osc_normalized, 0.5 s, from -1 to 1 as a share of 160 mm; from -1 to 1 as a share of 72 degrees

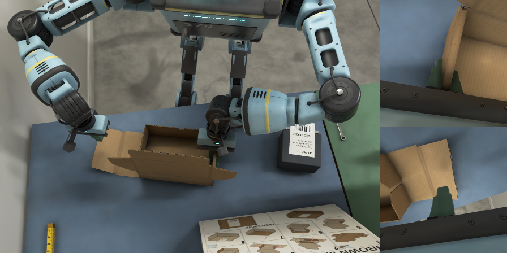R 486 -319 96, 0 7 -100, 1 -100 -7, 0. L 502 45 24, 44 0 -90, 1 -100 1, 9. Base. Camera 836 38 1098, -38 -7 -92, -13 99 -3

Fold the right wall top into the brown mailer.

[0.030, -0.195, -0.332, 0.008, -0.001, 0.000, 1.00, 0.000, 0.000, 0.000, 0.000, 0.000, 0.000, 1.00, 0.000, 0.000, 0.000]
